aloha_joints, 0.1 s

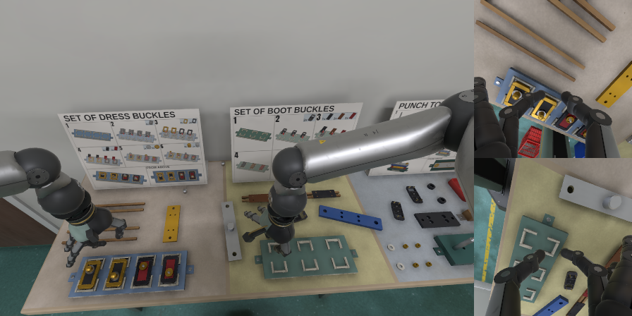R joints 89 30 -113 124 -70 -14 154, 374 -117 80, 1 1 -100, 89 46 1, 24, tips 0 -22 145, 23 102 129, 0 20 146, -23 98 133. L joints 92 67 -116 119 -68 -11 -103, 403 345 80, 1 0 -100, 46 -89 0, 25, tips 0 22 145, 23 -101 131, 0 -20 147, -23 -100 131. Torso joints 792. Base. Head -3 49. Camera 134 -3 715, 66 -3 -75, -5 -100 0
[1.612, 1.170, -2.031, 2.079, -1.187, -0.197, -1.793, 0.20, 0.000, 0.022, 0.145, 0.023, -0.101, 0.131, 0.000, -0.020, 0.147, -0.023, -0.100, 0.131, 1.549, 0.525, -1.970, 2.159, -1.224, -0.251, 2.690, 0.19, 0.000, -0.022, 0.145, 0.023, 0.102, 0.129, 0.000, 0.020, 0.146, -0.023, 0.098, 0.133, 0.792, 0.000, 0.000, 0.000, -0.052, 0.848]

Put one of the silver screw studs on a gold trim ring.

[1.580, 1.048, -1.981, 2.002, -1.194, -0.175, -1.345, 0.20, 0.000, 0.022, 0.145, 0.023, -0.101, 0.130, 0.000, -0.020, 0.146, -0.023, -0.102, 0.130, 1.548, 0.525, -1.970, 2.161, -1.224, -0.253, 2.691, 0.19, 0.000, -0.022, 0.145, 0.023, 0.103, 0.129, 0.000, 0.020, 0.146, -0.023, 0.102, 0.129, 0.792, 0.000, 0.000, 0.000, -0.051, 0.848]
